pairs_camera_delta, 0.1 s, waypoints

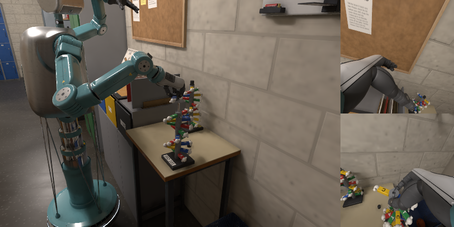R 24 -77 913, 9 53 84, 99 6 -14, 14, tips 15 24 124, 15 63 126, 7 45 64. L -236 -610 1282, 65 71 -28, -61 27 -74, 96, tips 15 12 123, 21 -106 124, 4 -106 125. Base. Camera 595, 0 -92 -38

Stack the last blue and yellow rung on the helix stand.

R: position x=+6 y=+9 z=-28 rotation rx=-0.4 ry=+1.5 rz=+0.6 grip=-14 thumb thumb_x=+0 thumb_y=+9 thumb_z=-1 index index_x=+1 index_y=-9 index_z=-2 middle middle_x=+0 middle_y=+0 middle_z=+0 | L: position x=+0 y=+0 z=-1 rotation rx=+0.3 ry=+0.5 rz=+0.2 | base forward=+0 left=+0 turn_left=+0.0
